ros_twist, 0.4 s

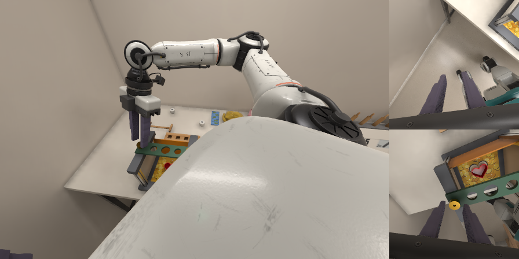R 426 -202 210, 3 34 -94, -100 8 0, 40. L 339 109 268, 0 0 -100, -34 -94 0, 35. Base. Head -57 46. Camera 114 -68 555, 38 -58 -72, -84 -55 0

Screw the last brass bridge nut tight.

right_twist: {linear: {x: -0.005, y: -0.001, z: 0.071}, angular: {x: -0.07, y: -0.01, z: 1.04}}
right_gripper: {position: 0.040}
left_twist: {linear: {x: 0.000, y: 0.000, z: 0.000}, angular: {x: 0.00, y: 0.00, z: 0.00}}
left_gripper: {position: 0.035}
cmd_vel: {linear: {x: 0.000, y: 0.000}, angular: {z: 0.000}}
head: {pan: 0.00, tilt: 0.00}
